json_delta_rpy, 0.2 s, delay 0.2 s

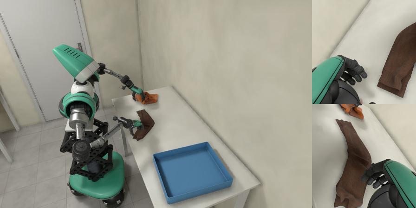R 383 -177 77, 6 7 -100, 64 77 9, 56, tips 15 11 124, 21 82 125, 4 82 125, -12 82 122, -27 84 109. L 445 194 104, 4 -4 -100, -93 37 -5, 50, tips 15 -14 124, 21 -80 125, 4 -80 126, -12 -80 122, -27 -82 109. Base. Camera 375 -1350 1123, 12 81 -57, 99 -16 -3

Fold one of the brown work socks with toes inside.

{"right": {"rotation": {"roll": 0.2, "pitch": 0.0, "yaw": 0.0}}, "left": {"position": {"x": 0.3, "y": 0.9, "z": 0.7}, "rotation": {"roll": -0.1, "pitch": -0.1, "yaw": -0.4}}}
